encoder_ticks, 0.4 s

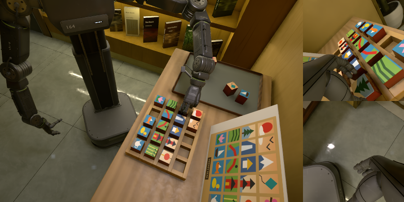R joints 5 32 -57 28 106 -33 11, 180 -331 549, -40 68 -61, 43 -45 -78, 81, tips 13 -10 103, 18 89 104, 3 90 105, -11 90 102, -24 88 86. L joints 61 66 -81 88 100 -39 -34, 531 321 937, 1 0 -100, -71 70 -1, 50, tips 13 -8 105, 20 -70 106, 5 -71 105, -9 -36 48, -19 -35 44. Torso joints 816. Base. Camera 888 -24 1608, -53 25 -81, 37 93 4
2108,2409,1402,2366,3260,1668,2168,81,13,-10,103,18,89,104,3,90,105,-11,90,102,-24,88,86,2741,2803,1130,3055,3182,1606,1657,50,13,-8,105,20,-70,106,5,-71,105,-9,-36,48,-19,-35,44,816,0,0,2048

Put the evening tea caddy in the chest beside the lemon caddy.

2108,2409,1402,2367,3259,1669,2169,81,13,-10,103,18,89,104,3,90,105,-11,90,102,-24,88,86,2739,2881,1154,3050,3199,1598,1692,52,13,-7,105,20,-71,106,5,-72,105,-9,-34,53,-18,-33,47,816,0,0,2048
